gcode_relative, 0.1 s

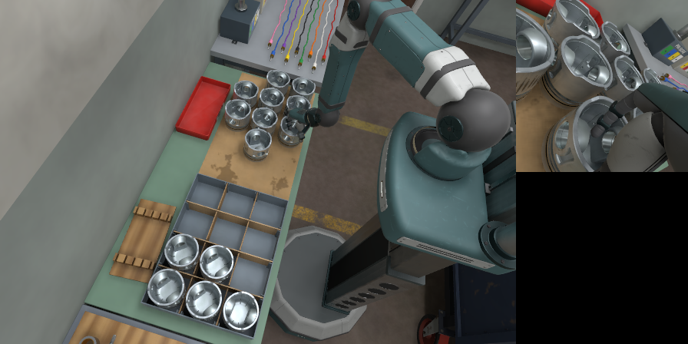R 345 -320 78, -7 -3 -100, 71 -70 -3, 80, tips 15 -1 124, 21 65 125, 4 125 121. Base. Camera 391 491 1069, 3 -51 -86, -96 -27 12

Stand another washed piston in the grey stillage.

G91 G1 X0.0 Y0.0 Z0.0 A0.0 B0.0 C0.0 S57.8
M100 (thumb) 0.0 6.0 0.0
M100 (middle) 0.0 -7.0 0.0
